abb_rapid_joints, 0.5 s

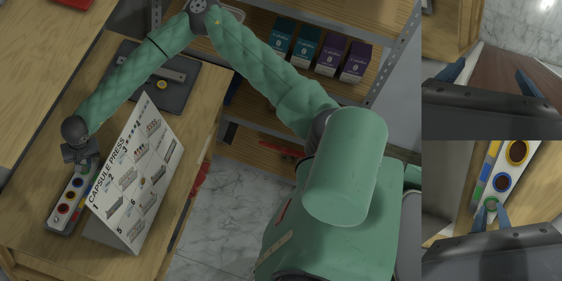R joints 88 41 -115 98 -96 64 -66, 780 -214 71, -1 -1 -100, 83 56 -1, 22. L joints 68 38 -68 85 -108 96 -137, 890 232 205, -1 0 -100, 0 100 0, 110. Torso joints 768. Base. Camera 287 568 1635, 7 -54 -84, -96 -27 10
T_ROB_R: MoveAbsJ [88.0,41.2,-114.8,97.5,-95.9,64.4,-66.3], vmax, fine, tool0;
T_ROB_R: g_MoveTo 22.4;
T_ROB_L: MoveAbsJ [67.9,37.8,-68.1,85.4,-108.3,95.9,-136.8], vmax, fine, tool0;
T_ROB_L: g_MoveTo 110.0;
Set_torso [768.4];
Set_base [0.0,0.0,0.0];

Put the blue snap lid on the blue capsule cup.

T_ROB_R: MoveAbsJ [89.0,48.4,-115.5,97.5,-94.6,63.8,-72.8], vmax, fine, tool0;
T_ROB_R: g_MoveTo 45.4;
T_ROB_L: MoveAbsJ [67.7,37.9,-68.2,85.6,-108.5,95.6,-136.7], vmax, fine, tool0;
Set_torso [773.5];
